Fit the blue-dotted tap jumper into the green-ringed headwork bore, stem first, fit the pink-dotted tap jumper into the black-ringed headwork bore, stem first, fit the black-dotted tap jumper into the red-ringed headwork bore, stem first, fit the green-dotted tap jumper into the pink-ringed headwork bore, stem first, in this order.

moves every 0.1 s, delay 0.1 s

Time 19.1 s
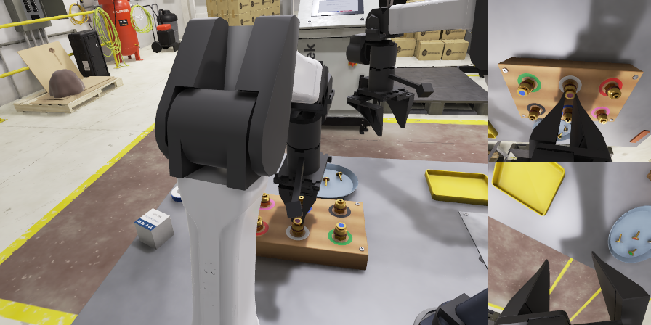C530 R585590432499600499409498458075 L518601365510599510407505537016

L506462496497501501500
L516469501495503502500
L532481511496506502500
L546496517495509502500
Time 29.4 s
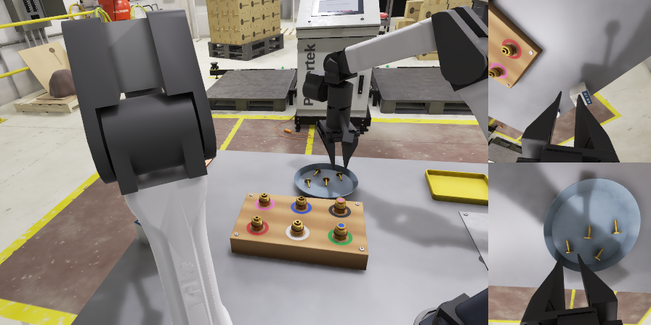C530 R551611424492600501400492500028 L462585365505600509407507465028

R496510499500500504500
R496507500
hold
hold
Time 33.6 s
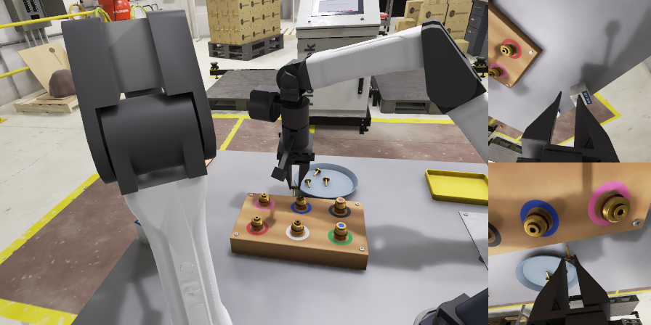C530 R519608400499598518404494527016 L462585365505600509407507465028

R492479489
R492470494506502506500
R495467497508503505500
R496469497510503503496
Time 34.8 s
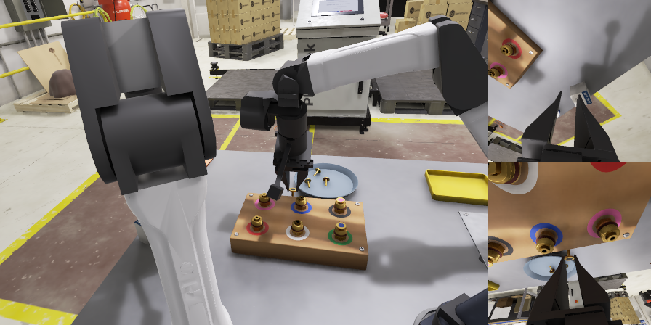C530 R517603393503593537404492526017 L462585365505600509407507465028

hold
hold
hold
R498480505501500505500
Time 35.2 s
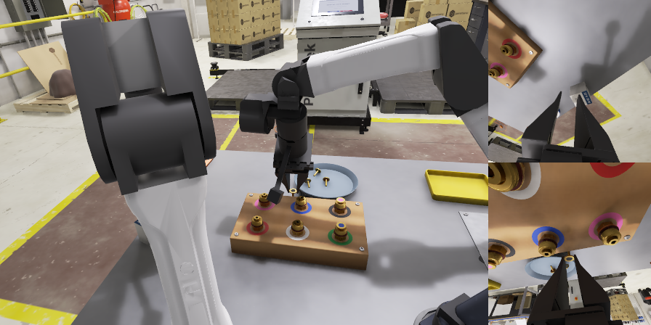C530 R518603393503593538404492527016 L462585365505600509407507465028

R493473511501498509500
R498469511500498507500
R504465507499498504500
R503462505
R503462502500499504500
R503467499
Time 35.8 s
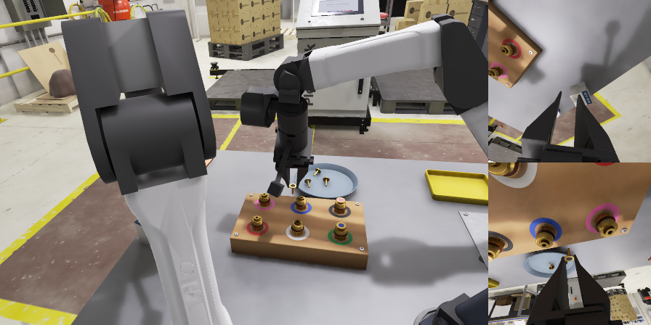C530 R518599396502593538404491527016 L462585365505600509407507465028

hold
hold
hold
hold
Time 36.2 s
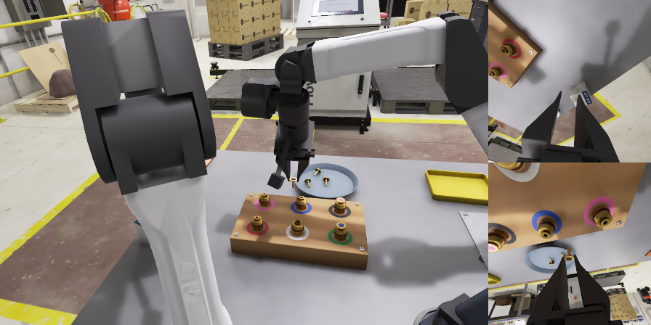C530 R519597396502593538404491527016 L462585365505600509407507465028

hold
R499484493498492499504
R495484487498484497500
R480471483502467502500
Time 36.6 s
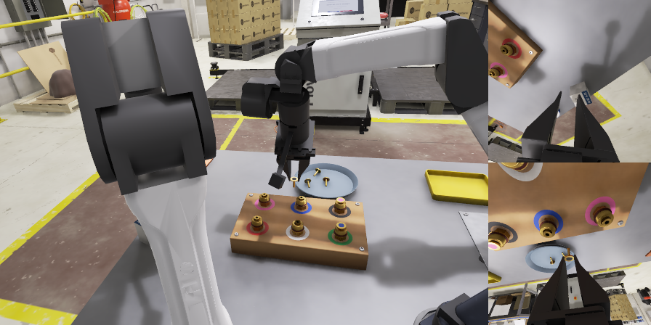C530 R518595395501593538403491524016 L462585365505600509407507465028

R468463479506452507500
R467472470507440506500
R467478466506435506500
R470480465506433506500
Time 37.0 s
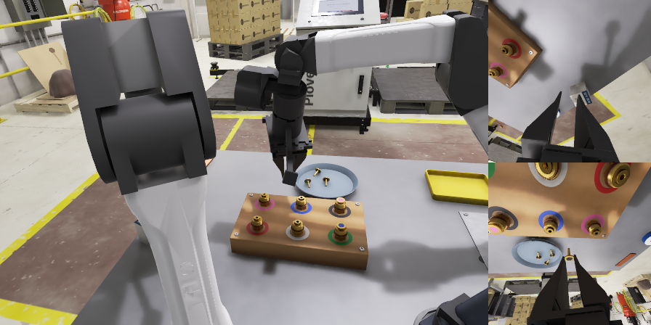C530 R511590387481591537404490474016 L462585365505600509407507465028

R473484465506433504500
R470493465506433502500
R466501465505433501500
R466501466505435502500
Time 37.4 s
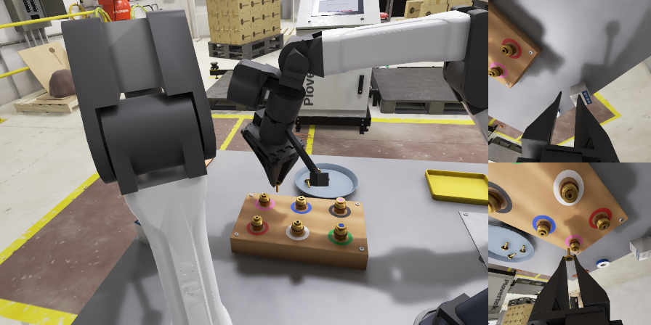C530 R506589379466590526428493431016 L462585365505600509407507465028

R465500468505439503500
R466501472504447504500
R471502475503455504500
R475504479502465503500
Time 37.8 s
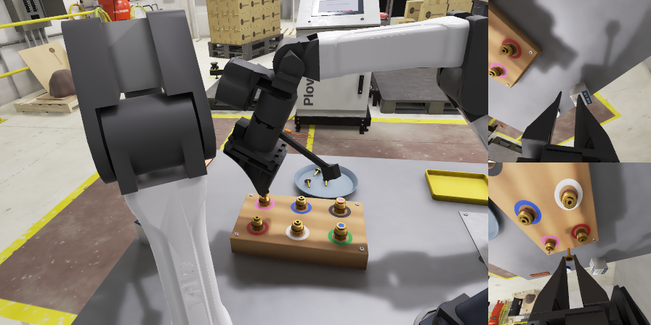C530 R499588371456589510469495405016 L462585365505600509407507465028

R480506484502474503500
R484509488501483501500
R489513491
R490514494500493499500
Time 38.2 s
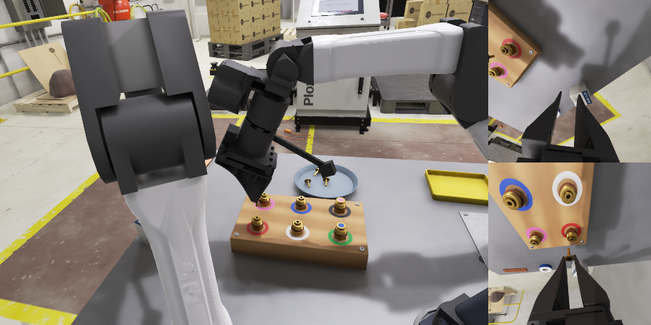C530 R496589368453588503487496401016 L462585365505600509407507465028

R492514495
hold
hold
hold
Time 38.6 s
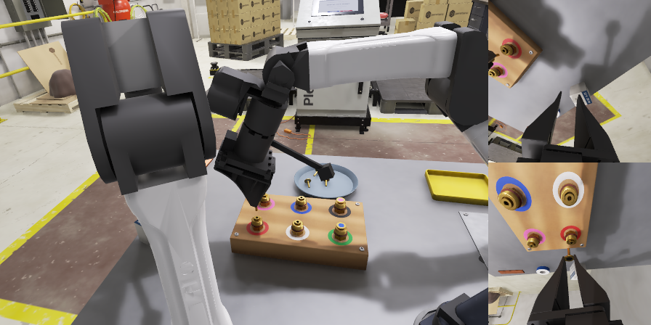C530 R496591368455589502489497401016 L462585365505600509407507465028

R496512493497497499500
R499516491495497497500
R500517491495498496500
R500517492495498496500
hold
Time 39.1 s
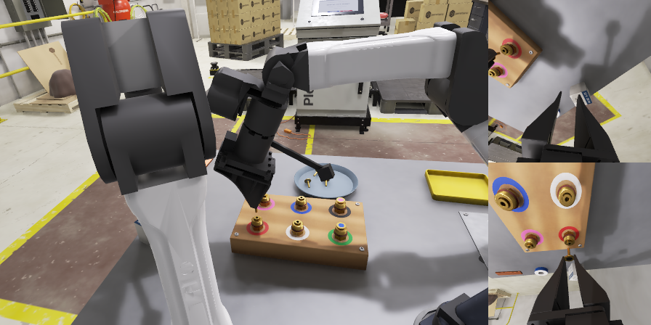C530 R496592367455589500490495401016 L462585365505600509407507465028

R500514495
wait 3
R501514498499499497500
R501517500500500496500
R501521500500500495500
R501524500
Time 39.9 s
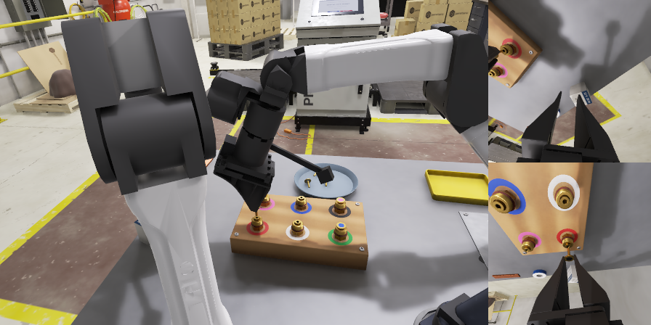C530 R496593366456590499490494401016 L462585365505600509407507465028

R499527501
R498527501
R504525500499500493500
R510524499499500491500
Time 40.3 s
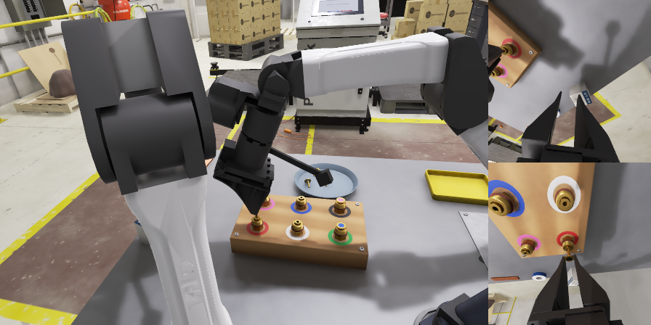C530 R496595366457590499490494401016 L462585365505600509407507465028

R512521499
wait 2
R502505500502500501508
R495493501505500509500
R497494500506500510500
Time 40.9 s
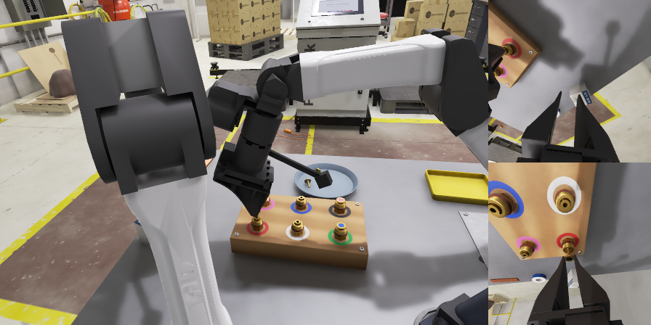C530 R496596366458591499490494401016 L462585365505600509407507465028

R499490500506500509500
R500489500
hold
hold
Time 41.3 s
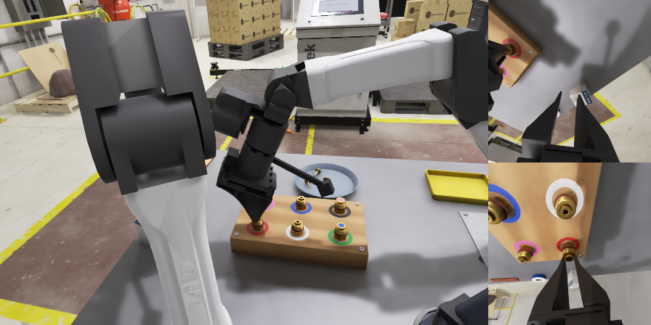C530 R496598366454589501490496401016 L462585365505600509407507465028

R500490501502500503512
hold
R500490500502500503500
hold
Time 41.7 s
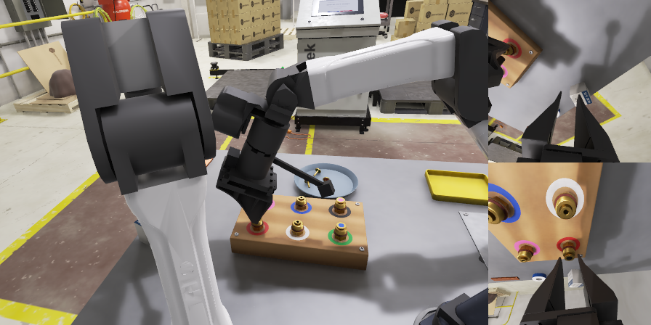C530 R496598366454589502490497401028 L462585365505600509407507465028

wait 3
R503487505500504499500
R509484511497511496500
R521476525491529496500
R532473539487549497500
R546485556482565495500
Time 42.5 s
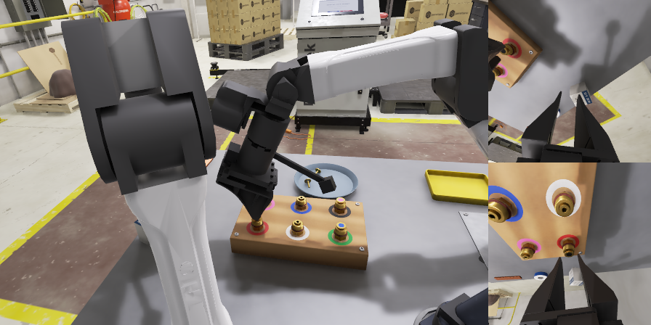C530 R497594368454589503481493402028 L462585365505600509407507465028

R556490564481573495500
R558494565480576495500
R556498561480576495500
R554503558480576495500
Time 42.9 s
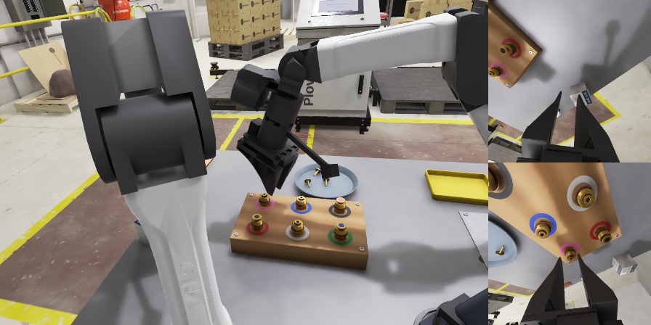C530 R510594388465593513426481435028 L462585365505600509407507465028

R554508556479575494500
R554518552477574491500
R552524549474573490500
R546522549476568492500
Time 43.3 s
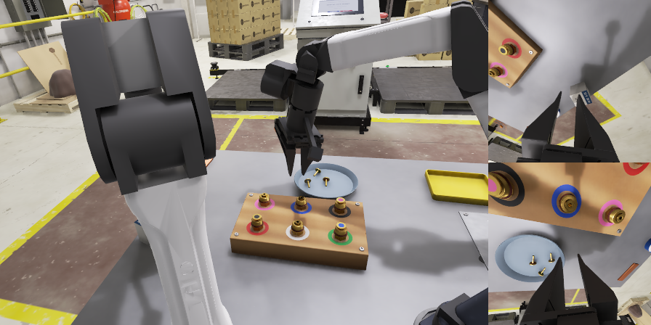C530 R525598408479597514402479500028 L462585365505600509407507465028

R539520547477562494500
R532518542481552495500
R523512535486541498500
R514514525491529500500
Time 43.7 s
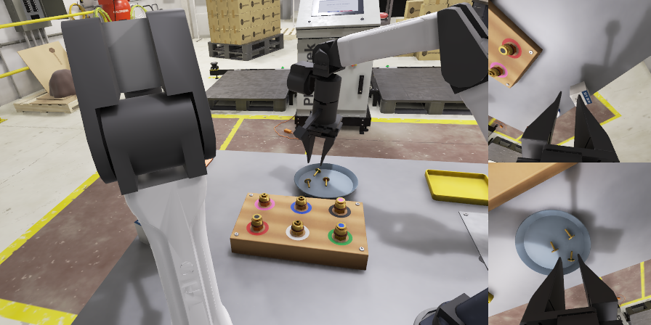C530 R537603424491599505418489556028 L462585365505600509407507465028

R506521514
R501526505494511500500
R498529500494506499500
R498528498494504499500
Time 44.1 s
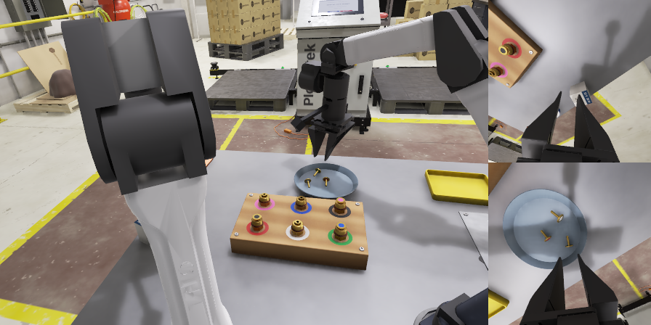C530 R540605430491600504430491570028 L462585365505599509407507465028

R497524498495503499500
hold
hold
hold
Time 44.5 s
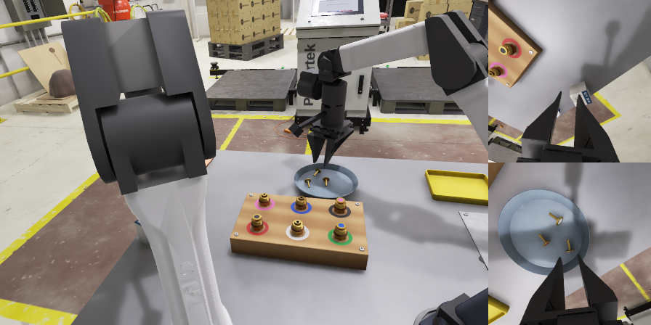C530 R540608429492600501431494572028 L462585365505599509407507465028

hold
R494511500500497503500
R490509502502493506500
R490512501503492507500
R492513500
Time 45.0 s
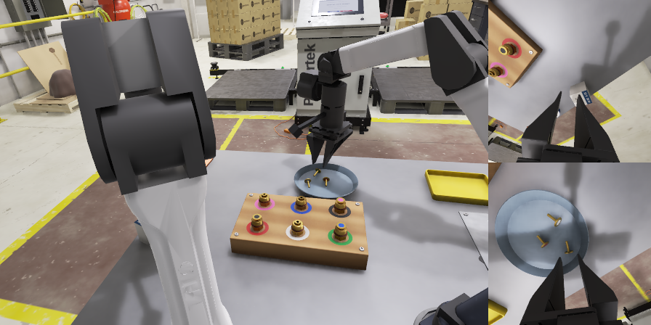C530 R539609430490599502429491570028 L462585365505599509407507465028

R494514499501495505500
R496511498
hold
hold
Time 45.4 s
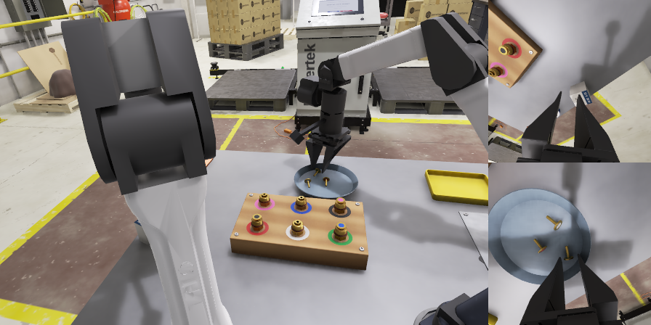C530 R539613429488599502427490568028 L462585365505599509407507465028

R497502500
hold
hold
hold
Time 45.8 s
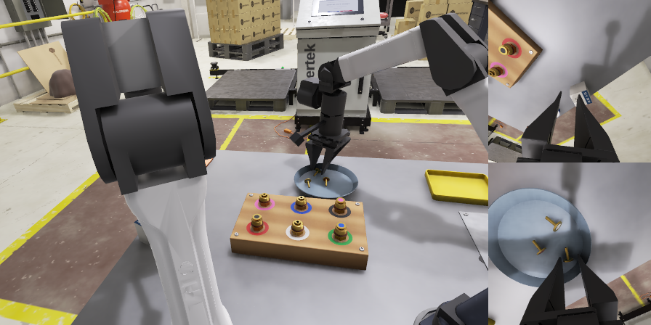C530 R539614429488599502427489568028 L462585365505599509407507465028

R498500499500498502497
hold
R498500499500499502497
hold
R497500499500499502497
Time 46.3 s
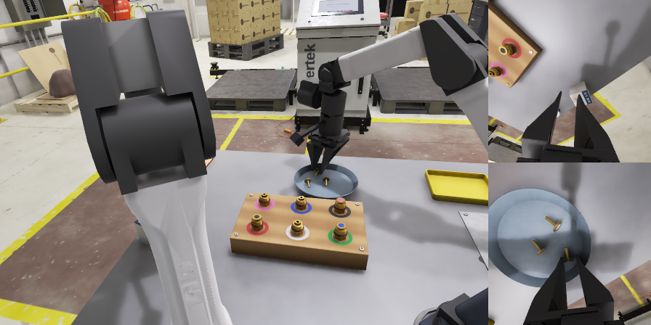C530 R539614429488599502427489568022 L462585365505599509407507465028

hold
R498500499500499502497
hold
R498500499500499502497
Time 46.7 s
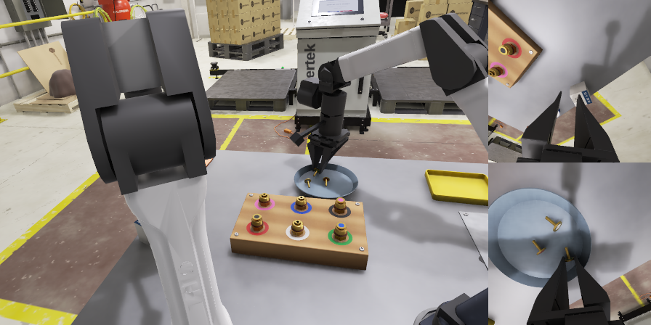C530 R539614429488599502427489568016 L462585365505599509407507465028

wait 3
R500477496500499501500
R502456493500499500500
R498440491503496499500
R491431489508492499500
R482442476512485497500
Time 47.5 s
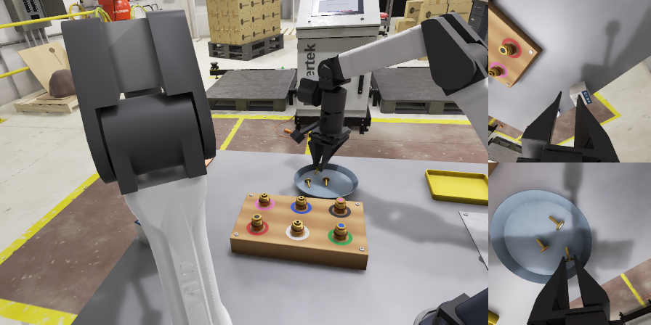C530 R538608429488599502427490567016 L462585365505599509407507465028

R476464458514478493500
R472496444511474487500
R471520440508472484500
R475525446506475485500
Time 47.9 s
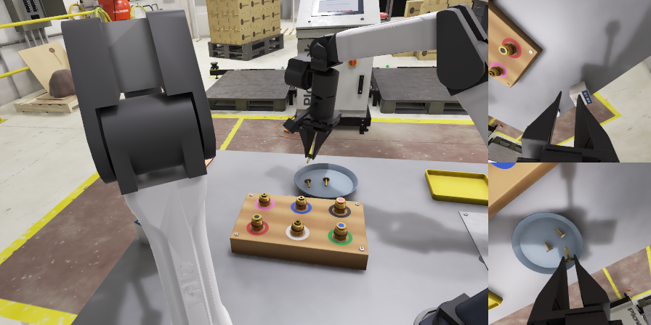C530 R529599417491599511415487551016 L462585365505599509407507465028

R480525458505479486500
R484523470505484489500
R488518479504487491500
R492520489504491494500
